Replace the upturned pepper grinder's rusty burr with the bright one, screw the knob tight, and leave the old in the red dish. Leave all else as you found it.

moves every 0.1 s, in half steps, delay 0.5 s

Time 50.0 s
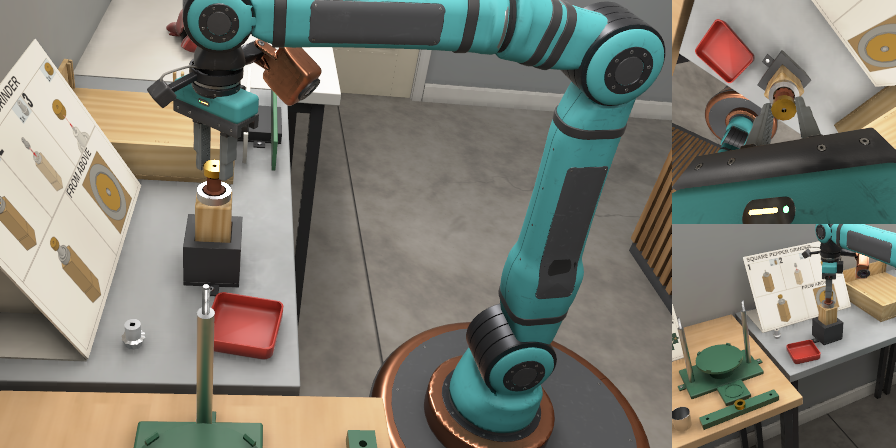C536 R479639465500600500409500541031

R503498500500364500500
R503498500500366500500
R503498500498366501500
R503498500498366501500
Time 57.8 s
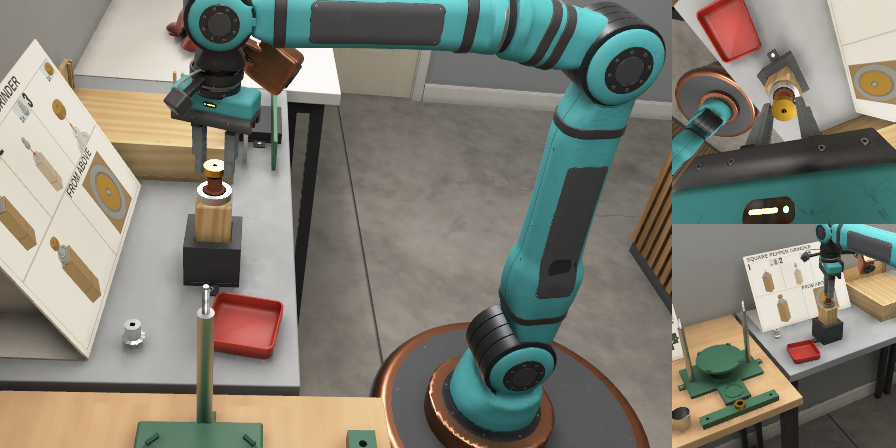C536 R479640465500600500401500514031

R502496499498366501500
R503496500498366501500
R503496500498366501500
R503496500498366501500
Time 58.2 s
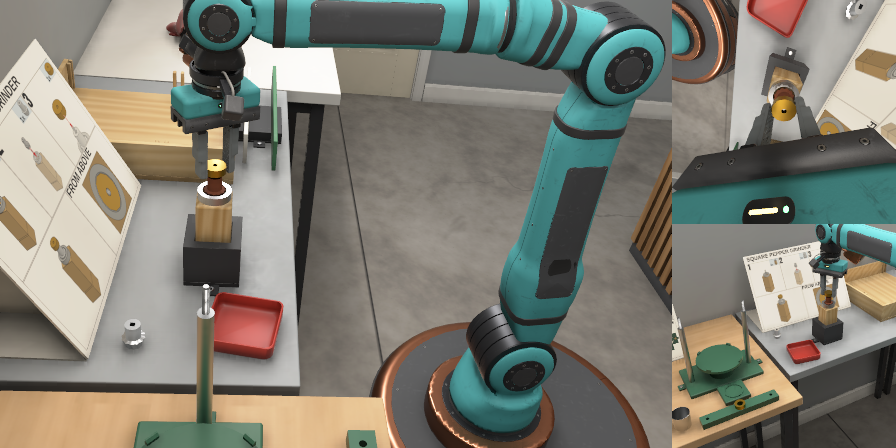C536 R479640465500600500423500436031

R502496499500366500500
R503496500498364501500
R503496500498364501500
R501496502498366501500
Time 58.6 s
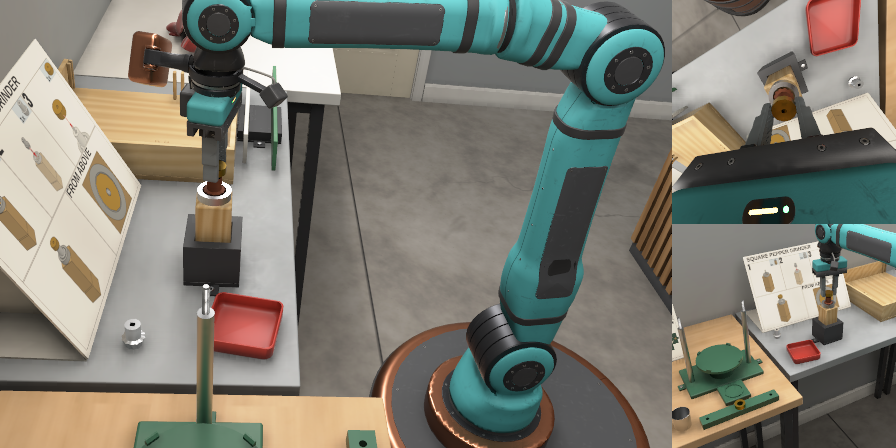C536 R479640465500600500506500400031

R500496500500366500500
R500496500500366500500
R502496499500366500500
R503496500498366501500
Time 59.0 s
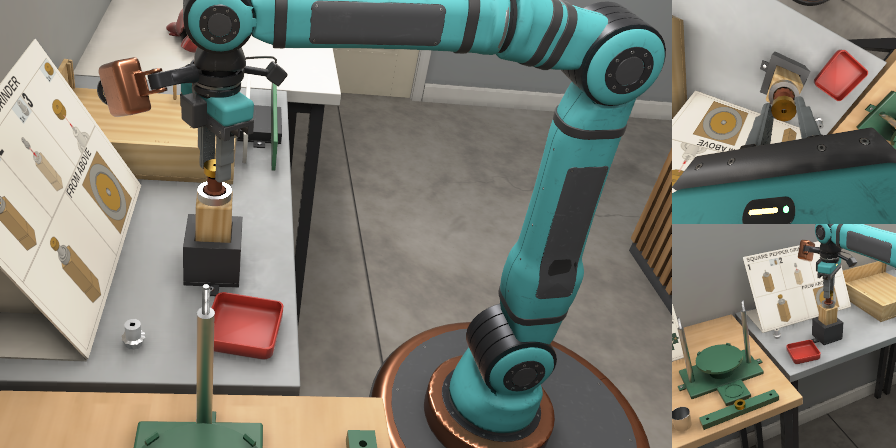C536 R479640465500600500571500430031

R503496500500366500500
R501496502500366500500
R500496500500376500500
R500496500500392500500
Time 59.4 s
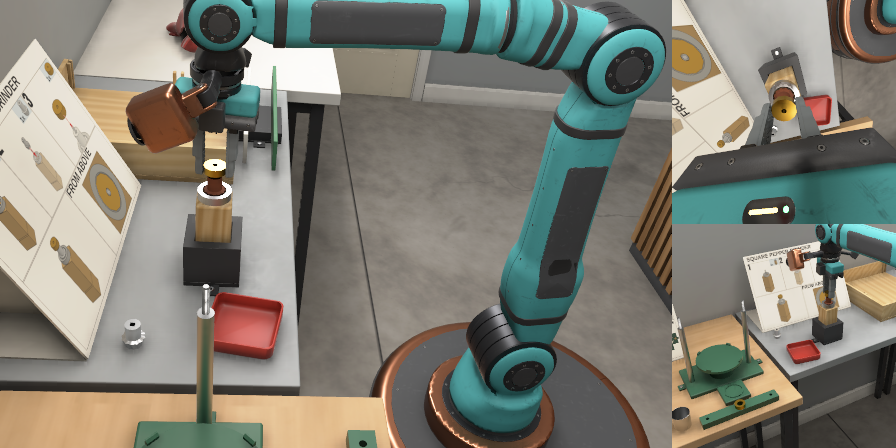C536 R479640465500600500600500506031

R502496499500430500500
hold
hold
hold
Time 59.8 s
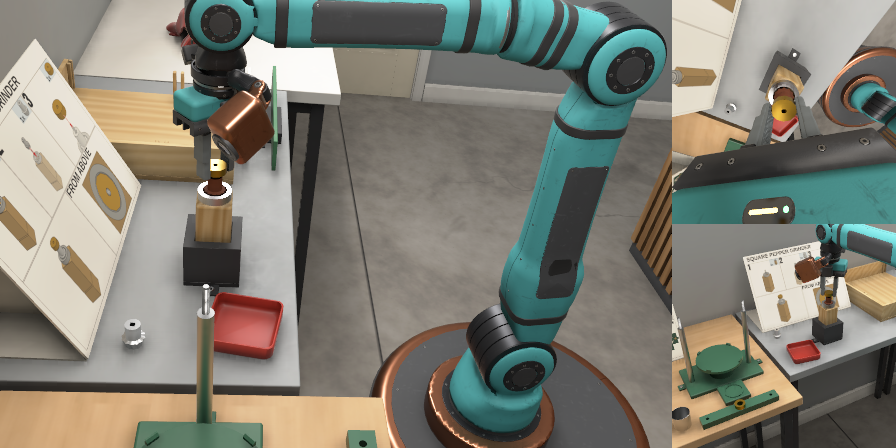C536 R479639465500600500554500584031

hold
hold
hold
hold
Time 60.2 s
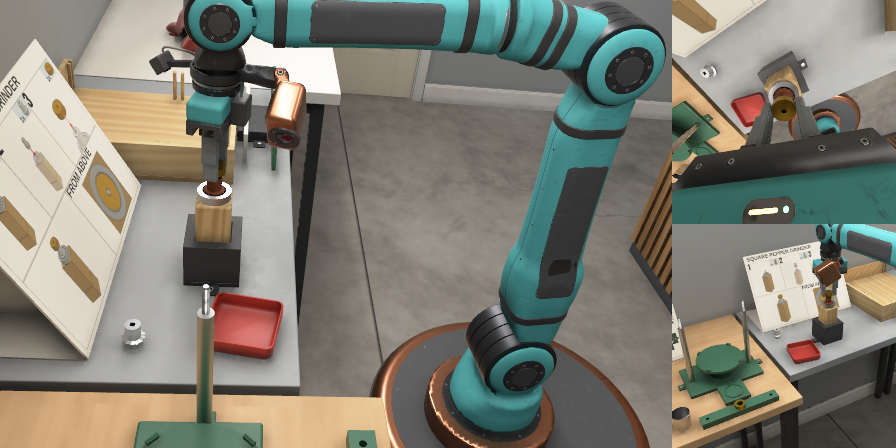C536 R479639465500600500517500599031

R502494499
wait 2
R503494500498500501512
hold
R501496502
hold
R500500500500518500500
R503498500500552500500
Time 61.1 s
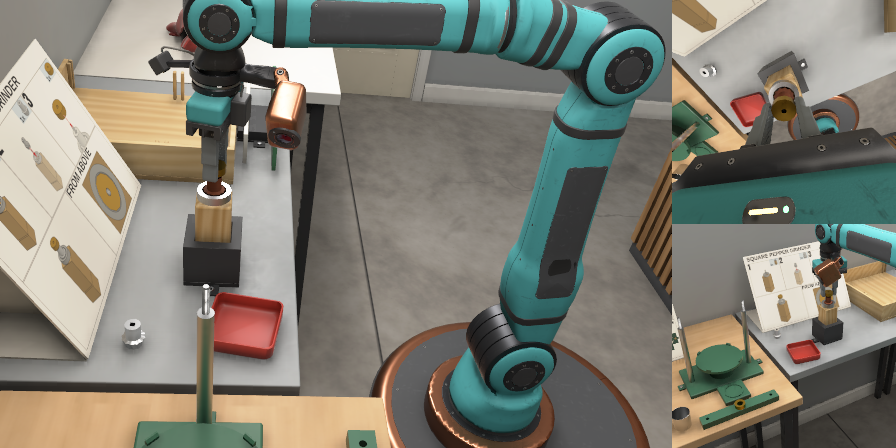C536 R479639465500600500517500599031

R503498500500590500500
R503498500500616500500
R503498500500628500500
R503498500500632500500
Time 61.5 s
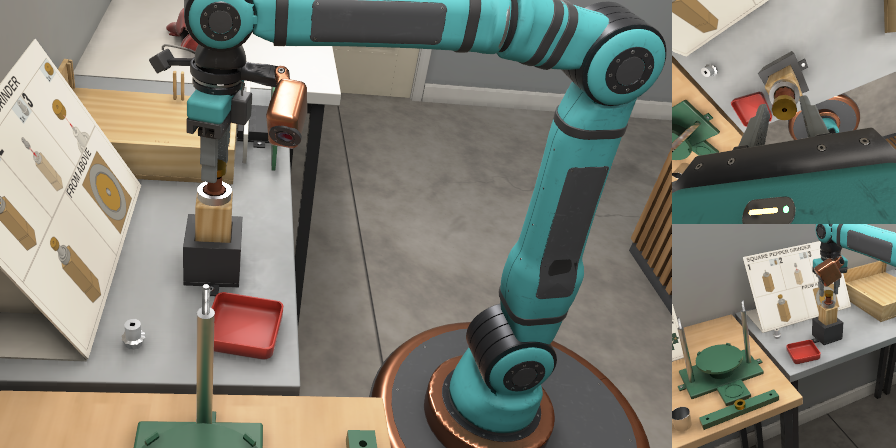C536 R479639465500600500517500599043

R503498500498634501500
R501498502498634501500
R501498502498636501500
R503498500500634500500
